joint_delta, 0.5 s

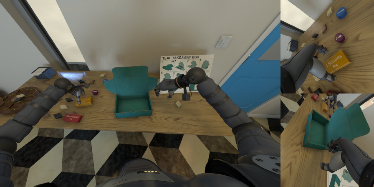R joints 33 47 -26 120 68 -81 -21, 480 -191 167, 15 -8 -99, 44 90 0, 50, tips 15 14 124, 21 79 125, 4 79 125, -13 80 122, -27 82 109. L joints 44 50 -44 88 38 -75 32, 602 381 70, -13 15 -98, -98 -15 11, 86, tips 15 4 124, 24 -98 125, 7 -97 125, -10 -40 66, -21 -39 60. Torso joints 786. Base. Head -6 49. Camera 128 -8 614, 65 -7 -76, -11 -99 0

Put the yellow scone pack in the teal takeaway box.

Rt500500500i500500500m500500500r500500500l499499501 L494498498496494510501491t500493500i500506500m500506500r499500500l500500500 B500500500
